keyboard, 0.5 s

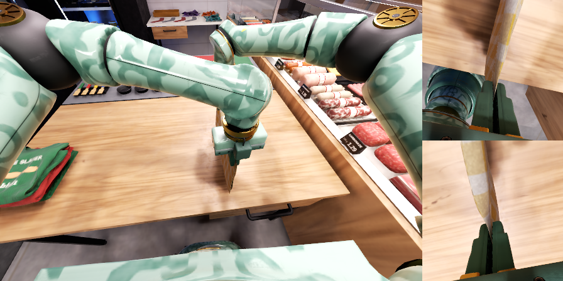R 34 338 464, -3 99 14, -99 -1 -13, 3. L 64 339 197, 5 100 -2, 99 -5 15, 3. Base. Head -4 52. Camera 1352, 0 78 62, 100 0 0

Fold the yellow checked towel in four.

R> z3 L> x3
